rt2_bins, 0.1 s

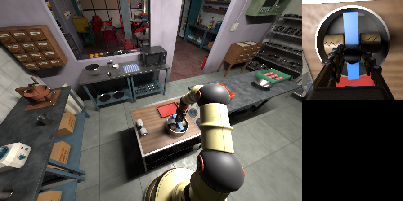R 601 -100 171, 0 0 -100, -31 95 0, 41. Base. Camera 60 189 1026, 69 -2 -72, -3 -100 0

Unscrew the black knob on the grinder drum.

0 128 128 128 128 128 139 193 128 128 128
